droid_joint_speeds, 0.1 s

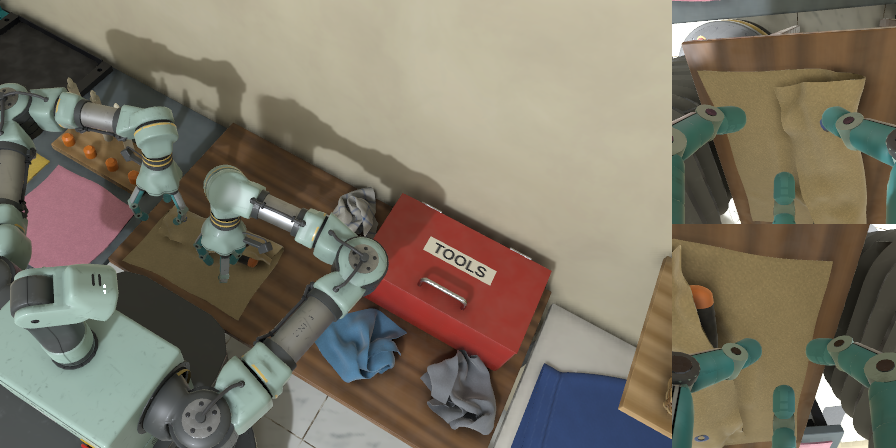R joints 95 17 -84 114 146 -115 -22, 352 -17 91, -19 0 -98, -91 37 17, 39, tips 0 -28 147, 24 14 146, -23 13 146. L joints 97 42 -87 116 -111 116 62, 395 171 89, -18 -5 -98, 89 42 -18, 64, tips 0 40 147, 35 -20 147, -34 -20 147. Torso joints 237. Base. Camera -85 -412 1232, 49 18 -85, 49 -87 10

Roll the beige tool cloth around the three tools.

[0.11, 0.11, -0.11, 0.28, -0.18, 0.22, 0.50, 0.73, 0.000, 0.000, 0.000, 0.000, 0.000, 0.000, 0.000, 0.000, 0.000, 0.03, -0.11, -0.07, -0.12, 0.04, 0.02, -0.30, 0.55, 0.000, 0.000, 0.000, 0.000, 0.000, 0.000, 0.000, 0.000, 0.000, 0.000, 0.000, 0.000, 0.00]
